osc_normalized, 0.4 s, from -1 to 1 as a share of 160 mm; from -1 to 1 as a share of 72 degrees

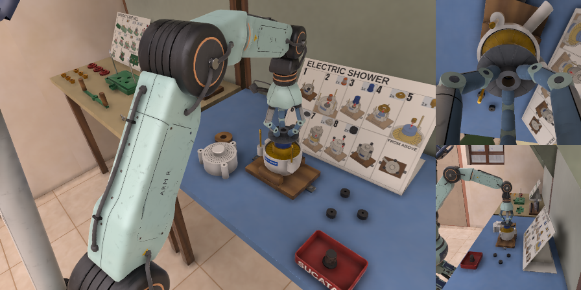R 530 20 171, 0 0 -100, 91 -41 0, 25, tips 0 -20 146, 18 10 147, -19 10 146. Camera -94 -310 658, 58 55 -60, 62 -77 -11

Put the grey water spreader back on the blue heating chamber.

[-0.001, 0.000, -0.059, 0.000, 0.000, 0.000, 0.85, 0.000, 0.000, 0.000, 0.000, 0.000, 0.000, 0.000, 0.000, 0.000]
